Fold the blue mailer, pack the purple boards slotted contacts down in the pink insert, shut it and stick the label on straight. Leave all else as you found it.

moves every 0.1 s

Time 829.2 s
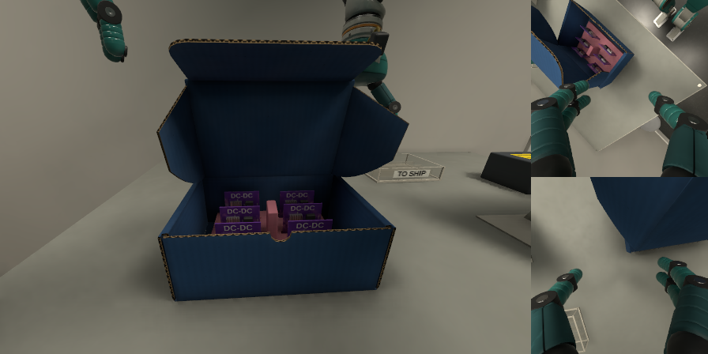C522 R537517340496597477400497505106t500438645i512560647m488561646e575462288 L455495297533593518430537439083t500551645i512450647m488450647e375468256 E500522

R461517513 L510478513481479507500
R456519502500500498500 L517479514479477508500
R457518494 L523483515479477508500e542474534
R464515492 L526489514479476508500e541466526
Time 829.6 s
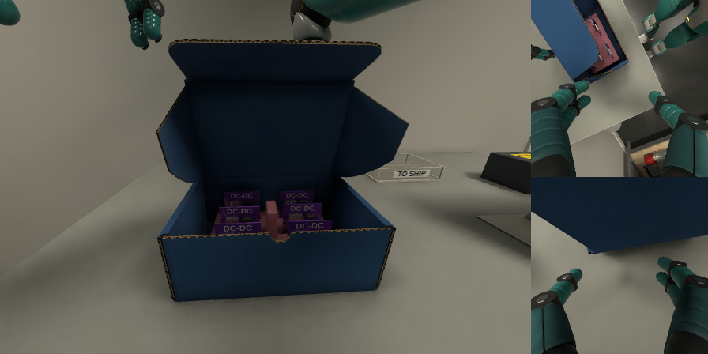C522 R519525342499597475400500505106t500438645i512560647m488561646e554468290 L462486303520598496453506412083t500551645i512450647m488450647e391459272 E500522

R476511494 L528494514479476508500e541470521
R489506497 L529500514478476508500e543477520
L529505513480477507500e541488518
L527511512483479507500e537502517
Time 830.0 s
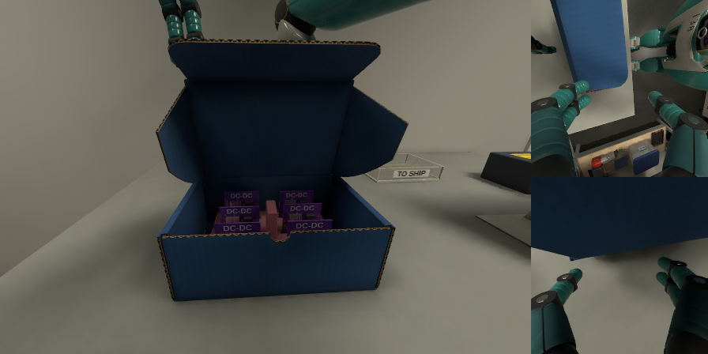C522 R512528340499597476400500505106t500438645i512560647m488561646e550469289 L476486309514593467493468405083t500551645i512450647m488450647e410449281 E500522

L525515510487485505500e532508514
L523520509494493502500e524510510
R499500500 L521523506m500497500
L519523505m500492501
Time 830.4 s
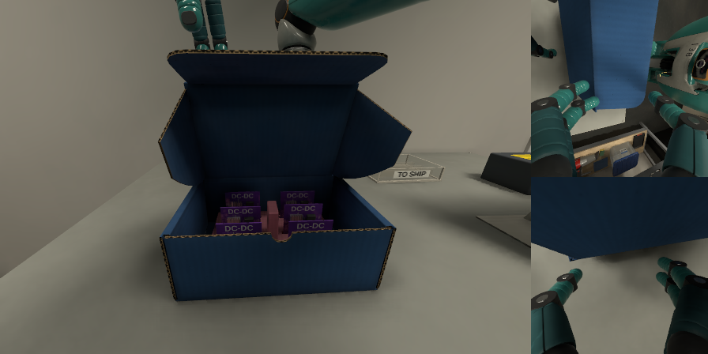C522 R512528340499597476400500505106t500438645i512560647m488561646e550469290 L484492313514591462505461408075t500551645i512450647m488466643e422452286 E500522

L516521503499501498500m500483502
L511517501
Lm500472505
Lm500467505
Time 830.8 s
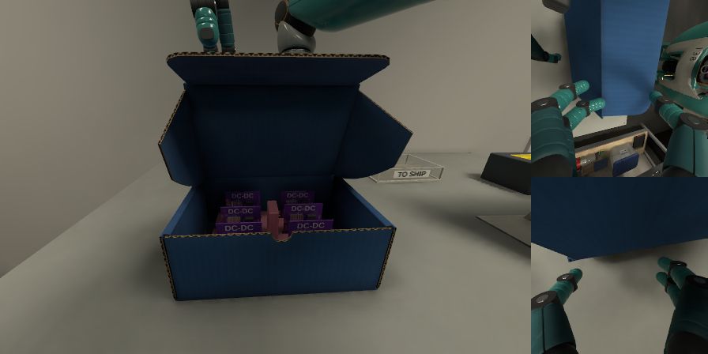C522 R512528340499597476400500506106t500438645i512560647m488561646e550470290 L486493314514592463506462408072t500551645i512450647m488473641e425452287 E500522

Lm500462504
Lm500458504
Lm500456503
R503498503 Lm500455502
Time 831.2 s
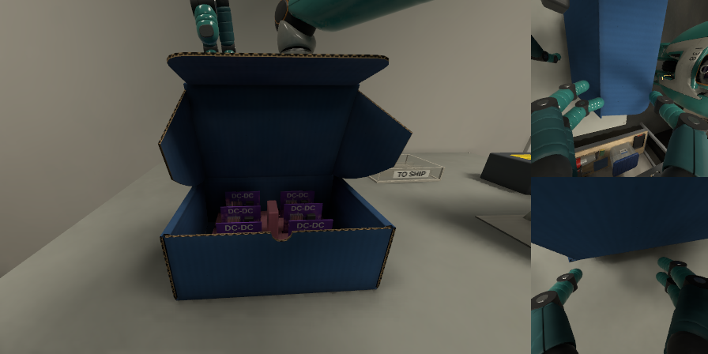C522 R512528340499597476400500505106t500438645i512560647m488561646e550470290 L486492314514592463507462408074t500551645i512450647m488470642e425452287 E500522

R503498504 Lm500454500
Lm500453499
Lm500451498
Lm500450497
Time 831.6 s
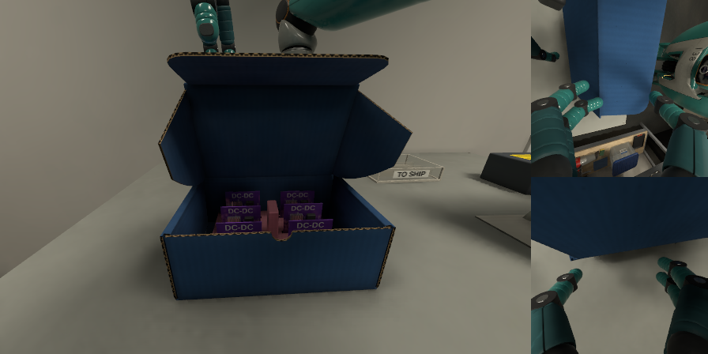C522 R513527341499597476400500506106t500438645i512560647m488561646e550469290 L486492314513592463507462408074t500551645i512450647m488469642e425452287 E500522

Lm500449496
Lm500449496
Lm500448495
R502500503 Lm500447494
hold
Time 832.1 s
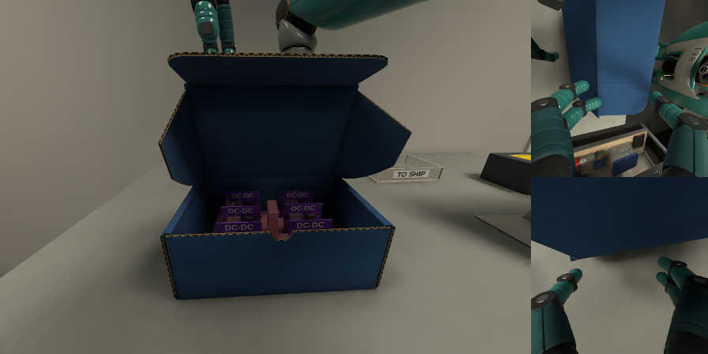C522 R513527341499597476400500506106t500438645i512560647m488561646e550469290 L486492313513592463507462408075t500551645i512450647m488467642e425452287 E500522

Lm500446493
hold
Lm500447492
Lm500446492
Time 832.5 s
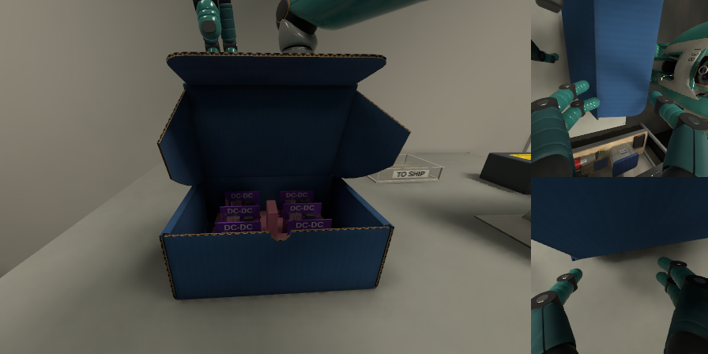C522 R513527341499597476400500506106t500438645i512560647m488561646e550469290 L487492313514592464506463408077t500551645i512450647m488464641e425452287 E500522

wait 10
Lm500449493
hold
hold
hold
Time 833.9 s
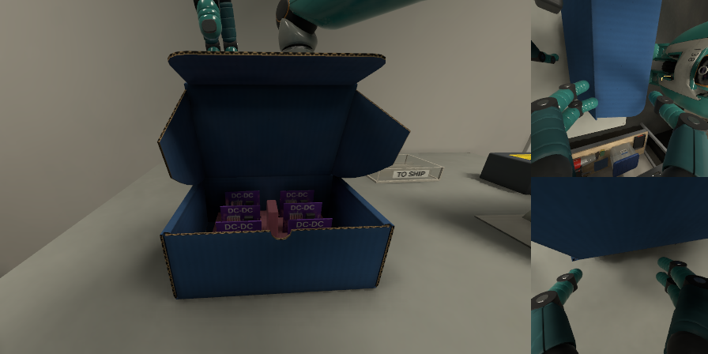C522 R513527341499597476400500506106t500438645i512560647m488561646e550469290 L487492313514592464506463407078t500551645i512450647m488462641e425452287 E500522

hold
hold
hold
Lm500450494
hold
Lm500451494
hold
hold
hold
hold
Lm500452495
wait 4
Lm500453495
hold
hold
Lm500453496
hold
hold
Lm500454496
hold
hold
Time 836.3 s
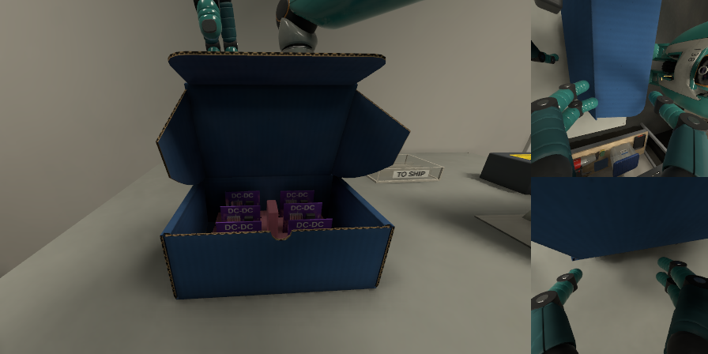C522 R513527341499597476400500506106t500438645i512560647m488561646e550469290 L487492313514592464506463407078t500551645i512450647m488462641e425452287 E500522

hold
hold
hold
Lm500455497
hold
hold
hold
hold
hold
hold
Lm500455497
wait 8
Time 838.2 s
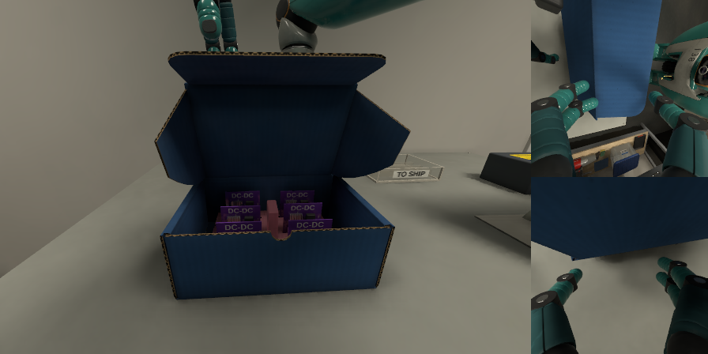C522 R513527341499597476400500506106t500438645i512560647m488561646e550469290 L487492313514592464506463407077t500551645i512450647m488463641e425452287 E500522

Lm500456497
hold
hold
hold
Lm500456498
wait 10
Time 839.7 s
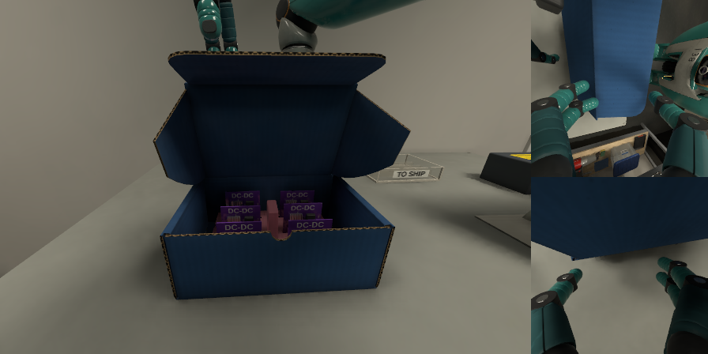C522 R513527341499597476400500506106t500438645i512560647m488561647e550469290 L487492313514592464506463407077t500551645i512450647m488463641e425452287 E500522

R507497505t500505500i500497500m500497500 L501506502
R515492508t500514500i500489500m500489500 L499495503
R521488511t500514500i500488500m500488500 L497490503m500457495
R523487511t500509500i500488500m500488500 L495490501498503497500t500494499i500504500m500495496
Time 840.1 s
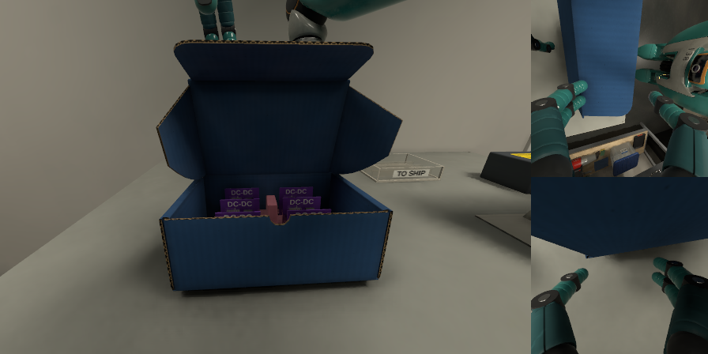C522 R518523343499597476400500506086t500449645i512552646m488552646e551467290 L486487313514592463505462408092t500551645i512448646m488435644e425450286 E500522

R523486509501498501500i500488500m500488500 L492494499502510497500t500488493i500512495m500514503e494490495
R523485506504495503500t500502500i500488500m500488500 L490496498507517496500t500488490i500512492m500523505e491486493
R525487501506492505500t500504500i500488500m500488500 L488499496510523495500t500494493i500513485m500521499e486493494
R526488498507490507500t500507500i500488500m500488500 L486501497512527495500t500493492i500512488m500515496e482498494
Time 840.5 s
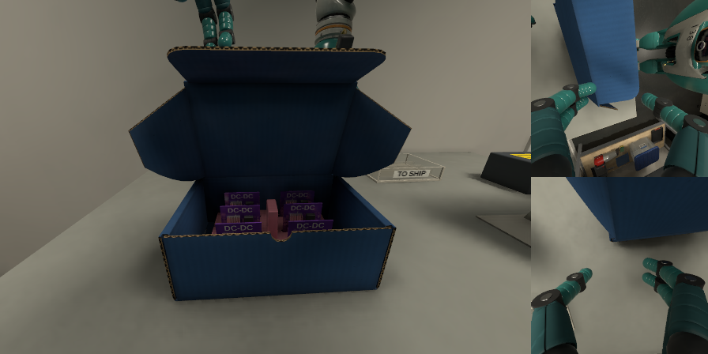C522 R527516346497598480400497500071t500452645i512540646m488540646e563463290 L483485313512594467487469406067t500539638i512461641m488447646e421446284 E500522

R525488496508489508500t500509500i500488500m500488500e555490491 L485501498513528495500t500490492i500511492m500514489
R523486493508489508500t500511500i500495500m500495500e551490488 L485500498513527495500i500503498m500514488
R523487489507489508500t500512500i500495500m500495500e548494485 L485501497513527495500t500496497i500504500m500512491
R522488487507489508500t500512500i500497500m500496500 L485501496513528495500t500499499i500502500m500505495
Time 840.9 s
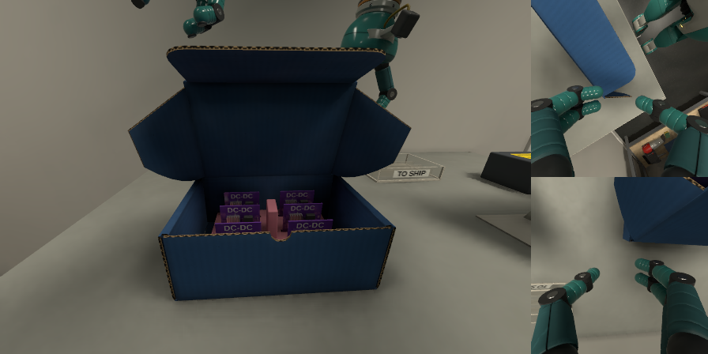C522 R539509343487599493403485480047t500465645i512529647m488529647e587458285 L475484311509599485442493419041t500529629i512472631m488470632e411445280 E500522

R522486486508489508500t500502499i500495499m500495499 L485501497514528495500t500498500m500502498
R520488483508489508500t500502500i500498500m500498500 L485503497513527495500t500501503m500502499
R517488481508489508500t500503500i500498500m500498500 L485504497513527495500i500504499m500506499
R514489478508489508500t500511498i500494499m500494499 L485506496513528495500t500499500i500501500m500503500
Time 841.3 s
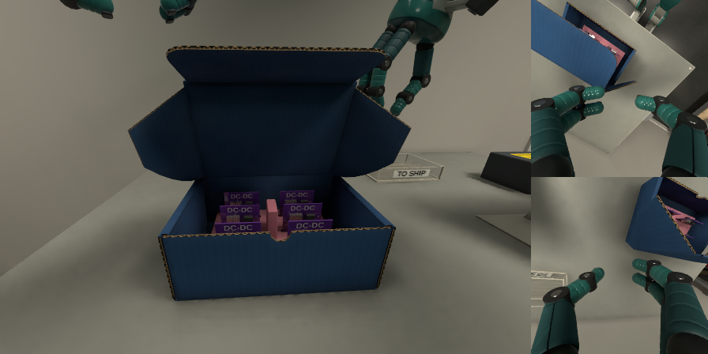C522 R548502336475597503410478461038t500471645i512525646m488525646e605457274 L469484310514599503414513450038t500529631i512474631m488473630e399448275 E500522

R509491475508489508500t500501500i500499500m500499500 L486509496513528495500t500498498m500501500
R503493473508489507500t500499500i500502500m500502500 L488511496513528495500
R496495472507489507500t500497501 L491513496514528495500i500499500
R492498473507489508500 L493514496514527494500
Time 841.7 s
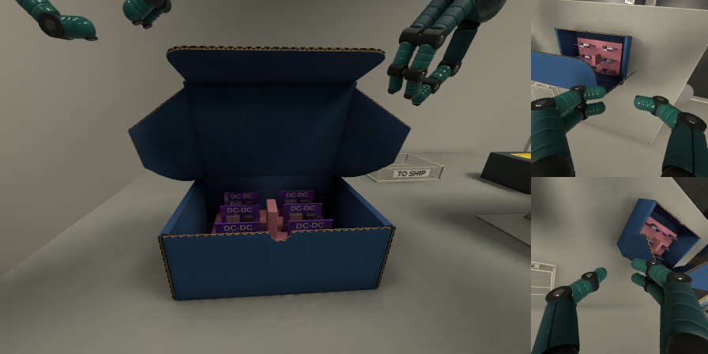C522 R549498326465593510419476446034t500473645i512524646m488524646e618458263 L464488309523596514404525489035t500527630i512475631m488474630e387454267 E500522

R490499473508489508500e519500477 L495515497513527494500
R489499474508489508500e516499478 L497516497513528495500
R490500478506490507500 L498517497514528495500
R493501484505493505500 L499516498514526495500
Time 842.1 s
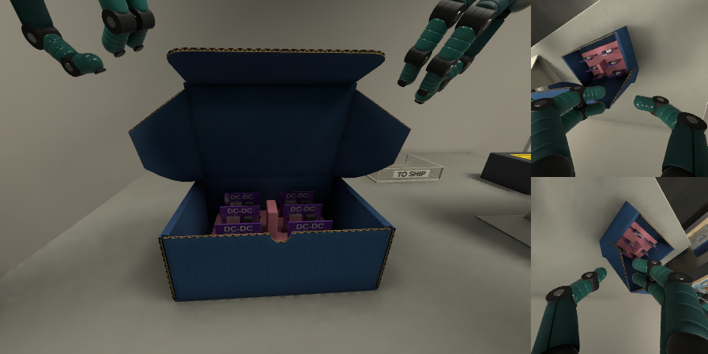C522 R544497314453587515433475430036t500473645i512526646m488526646e626458253 L463494307538590521411529536036t500527629i512475631m488474630e378462258 E500522

R496502492502496503500 L499517498511521496500
L499515498507515497500
R500501500 L499513498503508498500
L500510498
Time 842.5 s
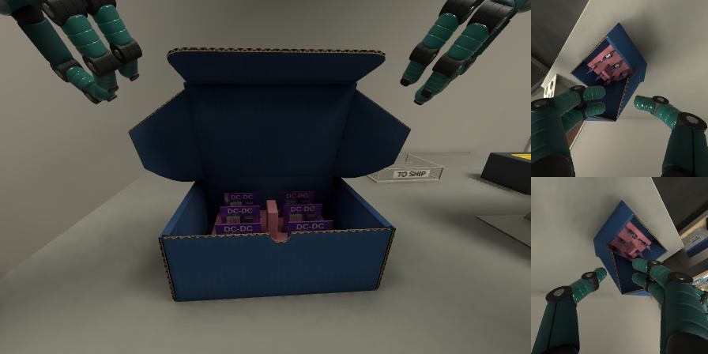C522 R543497311449585515437475426036t500473645i512526646m488526646e627459252 L462501306549585521428526564036t500527629i512475631m488474630e373467254 E500522

L500506499
hold
hold
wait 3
R499501499
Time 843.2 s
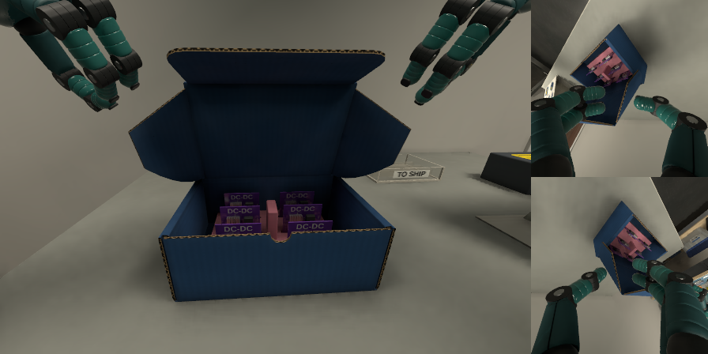C522 R543497311449585515437475426036t500473645i512526646m488526646e627459252 L462503305549585521428527564036t500527629i512475631m488474630e373467253 E500522

R499502499
R499502499
hold
hold
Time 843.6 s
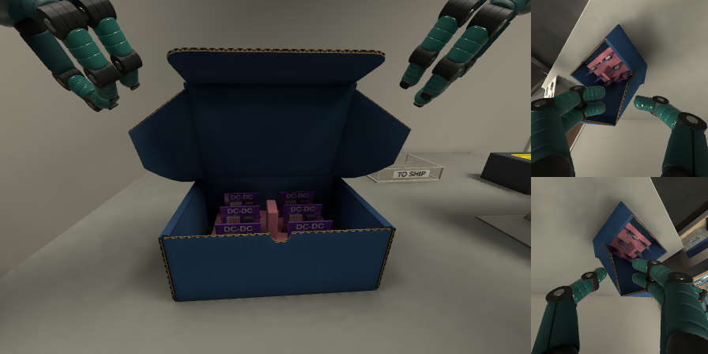C522 R543498310449585515437475426036t500473645i512526646m488526646e627459252 L462503305549585521428527564036t500527629i512475631m488474630e373467253 E500522

R499514502499504500500 L505514506500499500500
R497527503497507501500t500504500i500497500m500497500 L510527512500498500500t500496500i500504500m500504500
R497530505t500507500i500493500m500493500 L507530513500498500500t500495500i500505500m500510500
R498523507t500503500i500498500m500498500 L502524510i500505500m500505500
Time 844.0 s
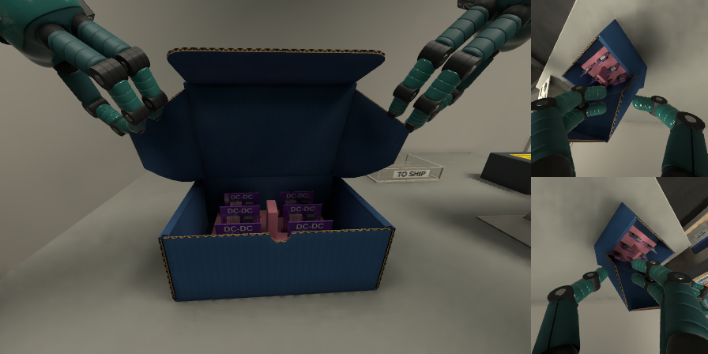C522 R542505311449585516433472431032t500475645i512525646m488525646e627462253 L465510309549585521427527562032t500525629i512476631m488476630e375473257 E500522

R499513504t500502500i500498500m500498500 L500514504t500497500i500505500m500505500
R500504501t500504500i500496500m500496500 Lt500498500i500505500m500505500
Lt500498500i500505500
Rt500504500 Lt500497500i500505500m500505500
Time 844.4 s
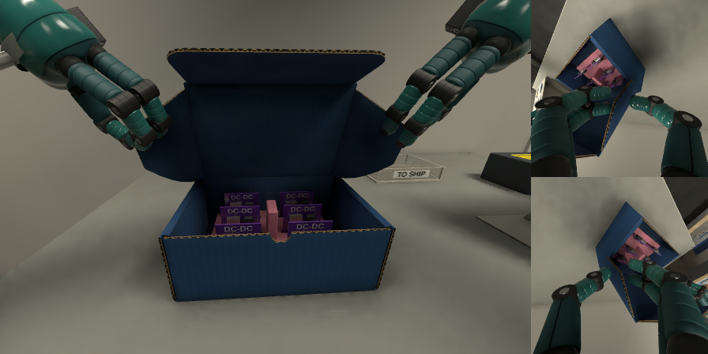C522 R541510313449585516433473431021t500481645i512519646m488519646e627464253 L465515311549584522426526562021t500521630i512483631m488484631e376475257 E500522

Rt500504500i500496500m500496500 Lt500496500i500505500m500505500
Rt500504500i500496500m500496500 Lt500496500i500505500m500505500
R500500500t500504500i500496500m500496500 Lt500496500i500505500m500505500
Rt500504500i500496500m500496500 Lt500496500i500505500m500505500
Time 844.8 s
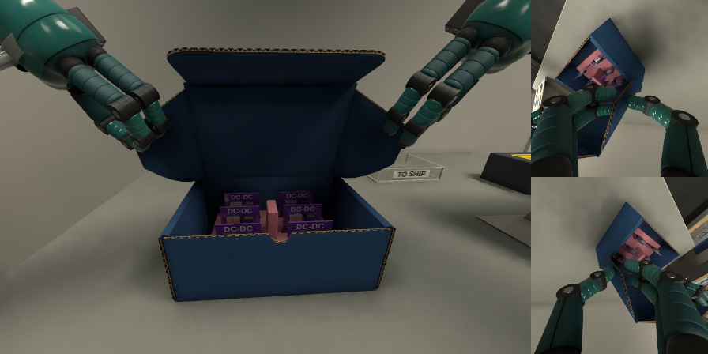C522 R541510313449585516433472431012t500485645i512515646m488515646e627464253 L465515311549584522426526562011t500517630i512489631m488490631e376475257 E500522

Rt500504500i500496500m500496500 Lt500495500i500505500m500505500
Rt500504500i500496500m500496500 Lt500500499i500505500m500501500
Rt500504500i500496500m500496500 Lt500498498i500501499m500502498
Rt500504500i500496500m500496500 Lt500495497i500502498m500505497
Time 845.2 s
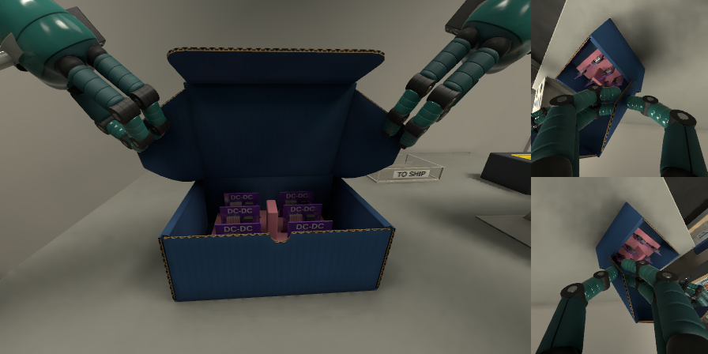C522 R541510313449585516433472431004t500489645i512510646m488511647e627464253 L465515310549585522426526562006t500515630i512494631m488491631e376474257 E500522

Rt500499500i500496500m500501500 Lt500491495i500504496m500508495
Ri500496500 Lt500491495i500505497m500509495
Rt500502499i500500499m500498499 Lt500491495i500506497m500510495
Rt500509497i500497498m500493498
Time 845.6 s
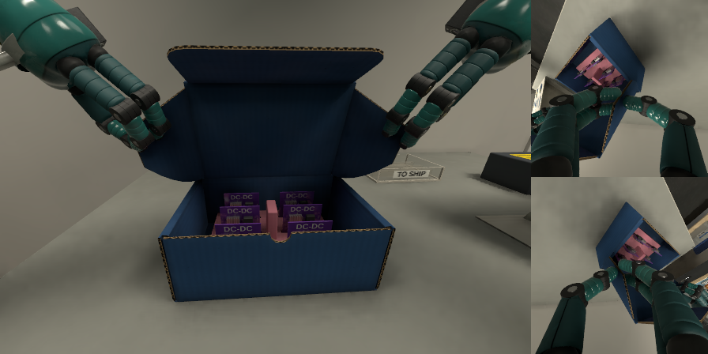C522 R541510313449585516433472431003t500489645i512507646m488512647e626464253 L465515311549585522426526562003t500513629i512494629m488492631e376475257 E500522

Rt500514494i500493496m500489496 Lt500491495
R500500500499501500500t500516493i500490496m500486495 L500500500499499499500i500506497
R498499501495504502500t500513493i500492497m500485494 L503499501494495496500
R495498502491508504500i500496499m500484493 L505499502489491493500
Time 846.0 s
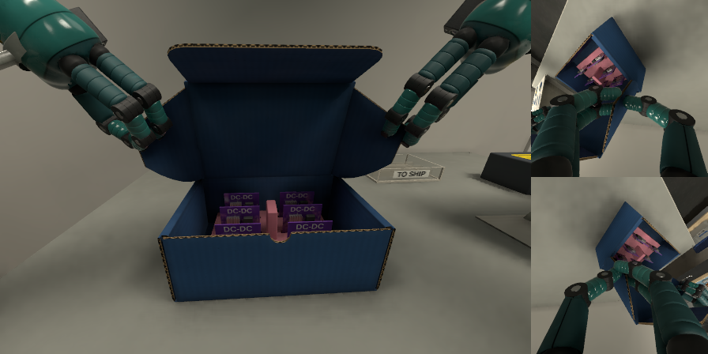C522 R541510313448584514432469434000t500495644i512500643m488511647e626464254 L466515311550584521425530559003t500513629i512494630m488492631e376475258 E500522

R494497502488511505500t500511494i500496498e496499506 L507498503487489491500
R493497503486513506500e495499507 L508497503486488490500
R491497503485513507500i500496498e495501507 L509497504485487489500
R490497502485514507500m500483493 L510497503484486489500
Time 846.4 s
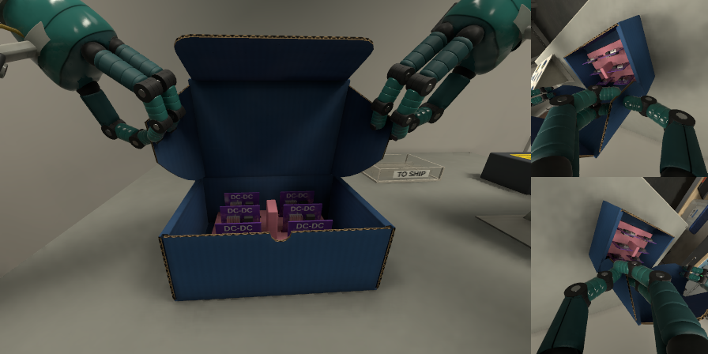C522 R538508314443582507425452455000t500495644i512500643m488511647e624464257 L469513312558580514422550537004t500513629i512493631m488491632e378477259 E500522

R490498501485515506500 L511498502486486489500i500508494m500512493e501503502
R490500500486514506500 L511499501487487489500
R490501499488514507500 L511500501487487490500t500492497i500510493
R490500499489514506500 L511499501487487490500
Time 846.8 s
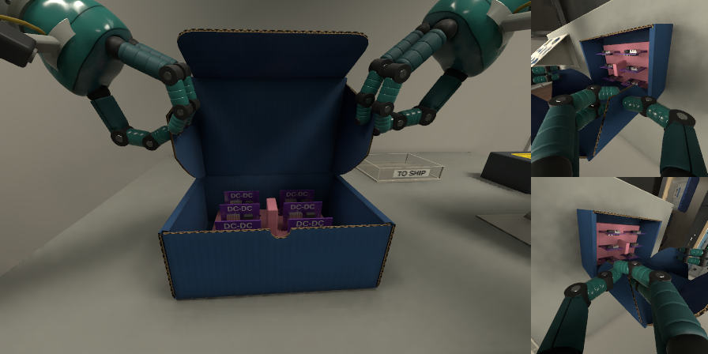C522 R533507314437578503424439479000t500495644i512500643m488512647e623465259 L474512312566574511425565513005t500513628i512492632m488490632e378478260 E500522

R490501500490511504500 L510500501490490492500
R491502501493507503500 L509500502493493495500
R495501501 Lt500493498i500512490
Rt500510496m500482492
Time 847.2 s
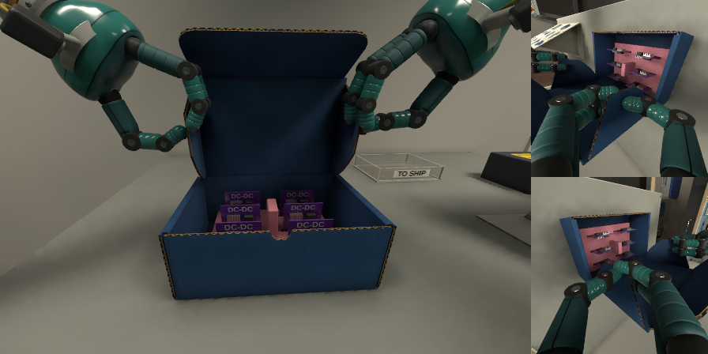C522 R529507314433574503426433498000t500495643i512500643m488511647e622466260 L478512313571570512430571494005t500512627i512491633m488490632e379480261 E500522

hold
Lt500494500i500513489
R501502500 L502501499
R501506496503501501500 L502504496503501499500
R501509492507501501500 L502509492507501499500
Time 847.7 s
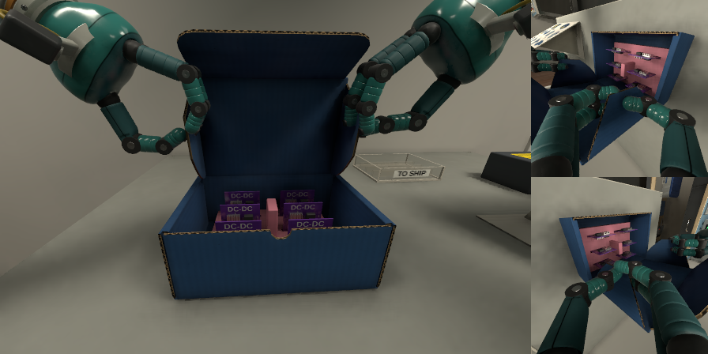C522 R529508313432573506426433496000t500495644i512501643m488512647e623466259 L478513312571569515430572496005t500513627i512491633m488491632e378480260 E500522

R502513488510500502500 L503513488510501498500
R501516486512500502500 L503516486512501498500
R501519487512500502500m500481491 L502518487512501499500t500495502i500514488
R501520489513499503500 L502519488513501499500
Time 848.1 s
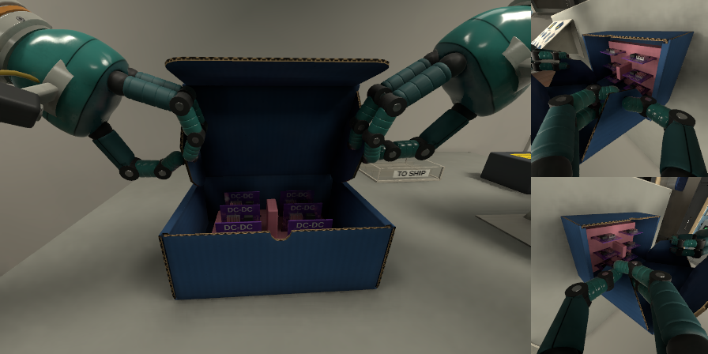C522 R529515307430569519428433483000t500495644i512501643m488511647e628467252 L478519307571565527431572510004t500512626i512491633m488491632e374482254 E500522

R502519491513499503500e509501484 L502520490513502499500
R501518492511500502500 L502519491511502499500i500514486m500512492
R501516495509500502500 L502518493509501499500
R501513497507500502500 L503515495507502499500
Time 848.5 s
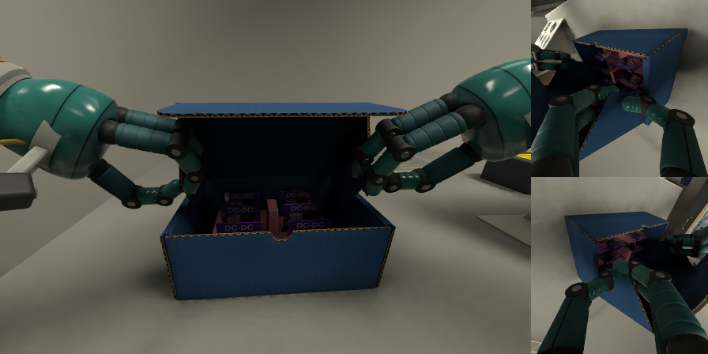C522 R530523304428563529430434471000t500495644i512500643m488511647e632469246 L478526304572559537431569522003t500511626i512491633m488490632e371487249 E500522

R501506498504500501500 L502509497504502499500
R500502500i500495498m500480490
R500500501500500500500
R500500501
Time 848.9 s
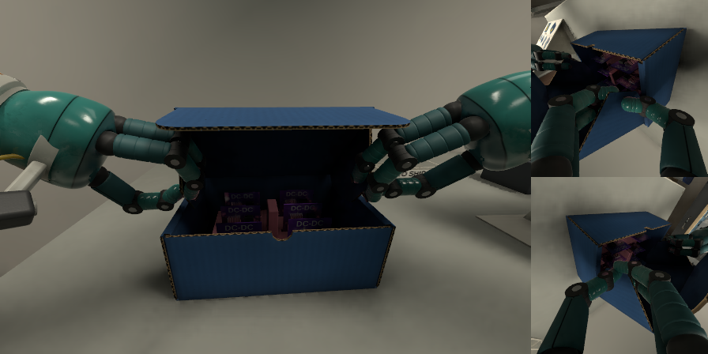C522 R530523303428562531430435469000t500495644i512500643m488511647e632469245 L478527303572558538432569524003t500511626i512491633m488490632e371488247 E500522

Lt500497503i500514487m500513491
Rt500507497i500496498m500484493
Rt500502499i500499499m500495498
Rt500499500i500501500m500501500
Rt500498500i500502500m500502500
Rt500497500i500504500m500503500
Rt500496500i500505500m500503499
Rt500490501i500515502m500507499
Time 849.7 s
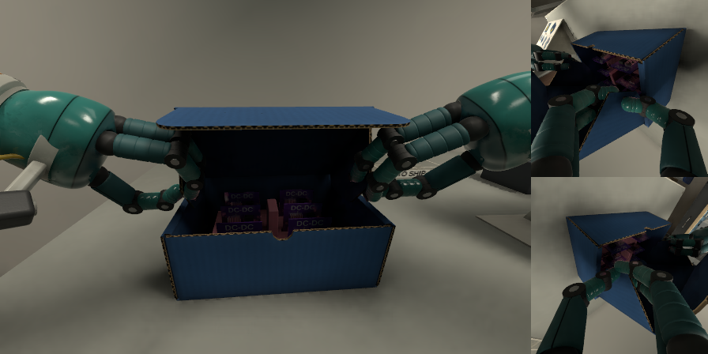C522 R530524303428562531430435470000t500492644i512502643m488515647e632469245 L479527303572558538432569524003t500511625i512491633m488490632e371488247 E500522

Ri500518503m500504499
Rt500493501i500519504m500501500
Ri500510503
R501500498t500495500i500504501m500501500 Lt500497504m500514490
